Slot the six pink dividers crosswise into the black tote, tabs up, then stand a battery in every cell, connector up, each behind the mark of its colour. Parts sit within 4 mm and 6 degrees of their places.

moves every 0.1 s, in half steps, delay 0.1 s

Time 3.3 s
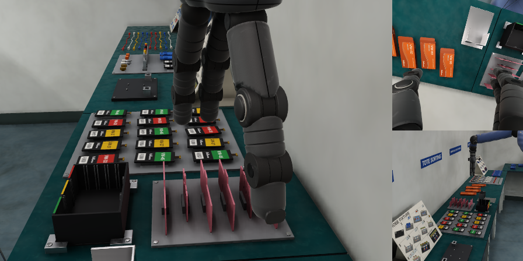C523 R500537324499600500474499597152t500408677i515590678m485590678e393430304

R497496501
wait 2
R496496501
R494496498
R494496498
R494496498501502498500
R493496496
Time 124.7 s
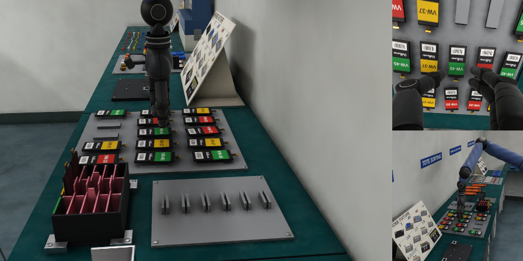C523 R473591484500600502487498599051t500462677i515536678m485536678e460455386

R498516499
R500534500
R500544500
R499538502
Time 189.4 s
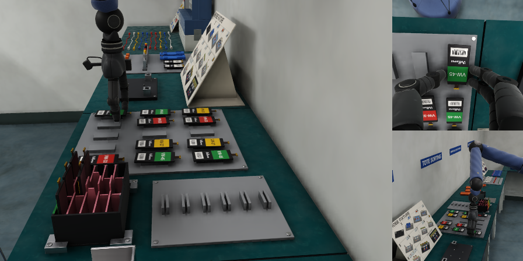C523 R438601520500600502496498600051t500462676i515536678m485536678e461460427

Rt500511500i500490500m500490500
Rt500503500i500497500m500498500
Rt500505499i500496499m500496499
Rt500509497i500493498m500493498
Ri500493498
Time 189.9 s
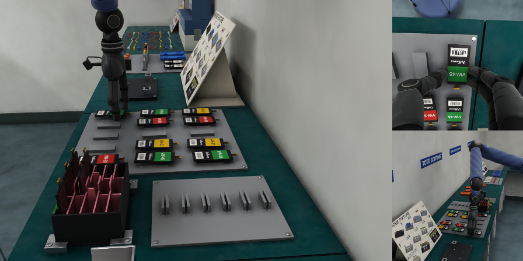C523 R438601520500600502496498600043t500466677i515532678m485532678e461460428

R498492499t500510497i500492498m500492498
R501462496
R509432486
R531438460t500509498e494460437
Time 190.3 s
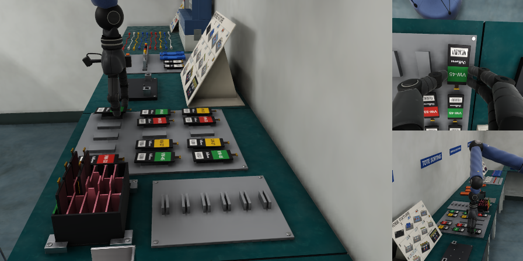C523 R439594519501600502496498600041t500467676i515531678m485531678e460455424

R553466431499498502500e501476416
R566488417e507492405
R569496416e506500407
R569500416e503502410
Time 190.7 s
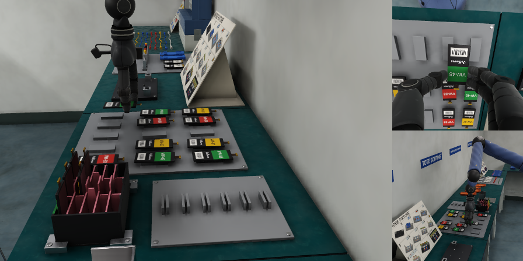C523 R452590502499600502495498600041t500467676i515531678m485531678e460452405

R567498415499498497500e500502413
R567498415e497502415
R567498415e496506418
R567498415e494508420
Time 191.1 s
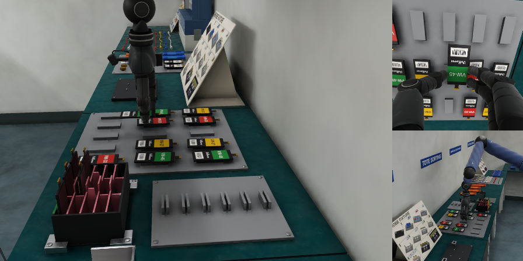C523 R466590484500600502494498600041t500467676i515531678m485531678e459452386

R568498413e490506423
R567498415e492512425
R567498415498498499500e497538415
R567500415e496542418
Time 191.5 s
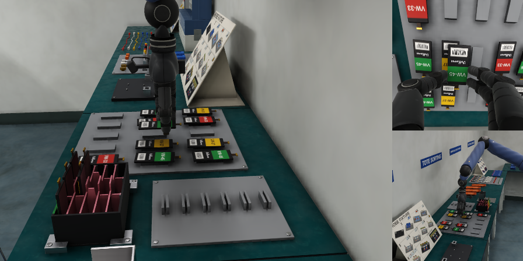C523 R479590468500600502494498600041t500467676i515531678m485531678e457453373

R568500413e491532427
R567498415e493542428
R564498416e492542432
R567500415498498499500e488526443
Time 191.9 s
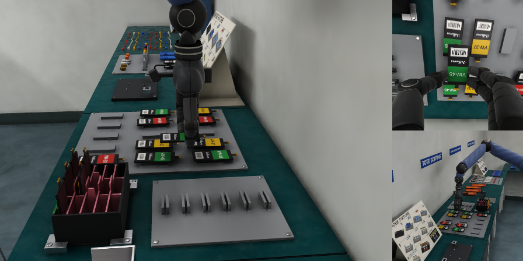C523 R493591449499600502493498600041t500467676i515531678m485531678e455461356

R567498415e486512455
R567498415e486510459
R567496415499500497500e487510464
R567496415e488514466
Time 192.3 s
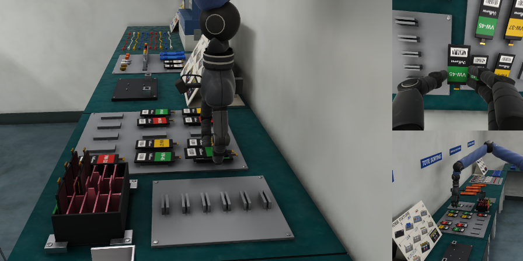C523 R510591428499600502492498600041t500467676i515531678m485531678e451465343

R567496415e493534464
R567498415498498499500e496540467
R564504418e498526480
R550526435
